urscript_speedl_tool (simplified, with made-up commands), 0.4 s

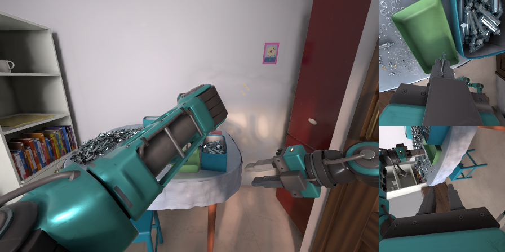R 167 238 349, -62 50 60, 45 86 -25, 30. L -2 295 635, 5 99 10, 84 2 -54, 10. Camera 401, 0 29 96, 100 0 0

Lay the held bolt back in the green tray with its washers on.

right: speedl(in_tool([0.000, 0.000, 0.000, 0.00, 0.00, 0.00]), a=5)
right: rq_move(173)
left: speedl(in_tool([0.011, -0.047, 0.142, 0.01, 0.00, 0.00]), a=5)
left: rq_move(237)
